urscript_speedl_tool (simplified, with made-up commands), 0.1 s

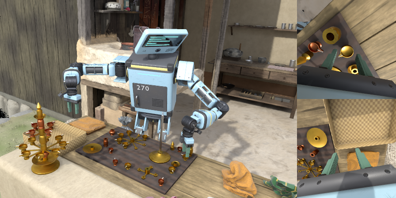R -476 663 1512, 0 100 0, -89 0 45, 50. L 274 831 1323, 0 100 0, 17 0 -99, 54. Base. Camera 900, 2 34 94, 100 -5 0

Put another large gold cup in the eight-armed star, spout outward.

right: speedl(in_tool([0.000, 0.000, 0.000, 0.00, 0.00, 0.00]), a=5)
right: rq_move(138)
left: speedl(in_tool([0.003, 0.006, 0.041, 0.00, 0.00, 0.00]), a=5)
left: rq_move(131)
set_base([0.000, 0.000, 0.00])
